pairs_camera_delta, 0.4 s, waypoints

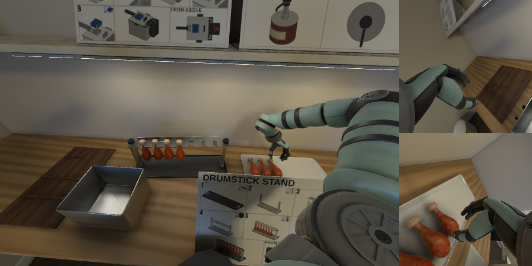R 372 119 642, -5 90 42, 100 7 -3, 38, tips 13 14 104, 20 65 106, 5 65 105. L -449 19 250, -16 62 77, 92 38 -11, 36, tips 13 -15 104, 20 -64 105, 5 -64 105. Base. Head -27 36. Camera 1468, 2 -78 -62

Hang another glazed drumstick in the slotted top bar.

R: position x=+20 y=+2 z=+8 rotation rx=-1.8 ry=+0.6 rz=-0.8 grip=-1 thumb thumb_x=+0 thumb_y=+0 thumb_z=+0 index index_x=+0 index_y=+0 index_z=+0 middle middle_x=+0 middle_y=+0 middle_z=+0 | L: position x=+0 y=+0 z=+0 grip=+1 thumb thumb_x=+1 thumb_y=+0 thumb_z=+0 index index_x=+0 index_y=+0 index_z=+0 middle middle_x=+0 middle_y=+0 middle_z=+0 | base forward=+0 left=+0 turn_left=+0.0
